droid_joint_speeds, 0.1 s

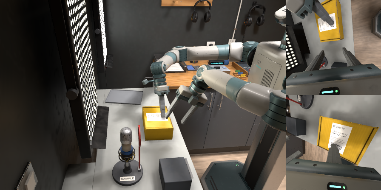R joints 82 24 -81 86 -82 75 55, 646 3 93, -8 43 -90, 6 -90 -43, 0. L joints 105 39 -101 120 -105 75 -7, 618 141 172, 42 -8 -91, -91 2 -42, 79. Torso joints 747. Base. Camera 853 892 754, -9 -86 -51, -100 10 1

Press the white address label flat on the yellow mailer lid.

[0.00, 0.00, 0.00, -0.01, 0.00, 0.00, 0.00, 1.00, 0.00, -0.02, 0.00, -0.02, 0.01, 0.00, 0.00, 0.38, -0.002, 0.000, 0.000, 0.00]
